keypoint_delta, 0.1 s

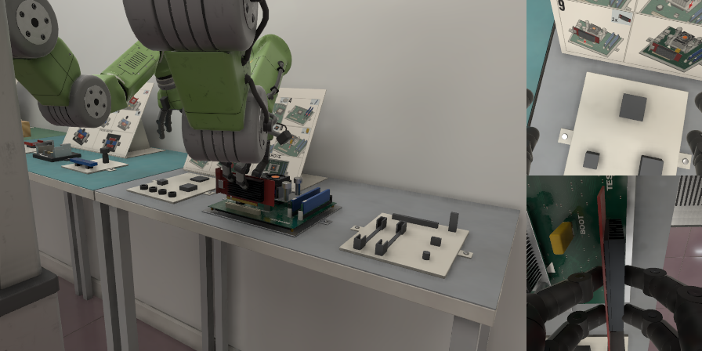R -42 223 829, -19 97 14, -57 0 -82, 7, tips 18 -11 145, 18 12 145, -18 12 145, -18 -12 145. L -214 172 1126, 18 90 39, 91 0 -42, 126, tips 19 74 146, 18 -74 146, -18 -74 146, -18 74 146. Base. Camera 1192, 0 25 97, 100 -1 0

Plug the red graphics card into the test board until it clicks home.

R501503501496499493504499505t500540469i500448451m500450456r500549458 L500500500t500500500i500500500m500500500r500500500 B500500500
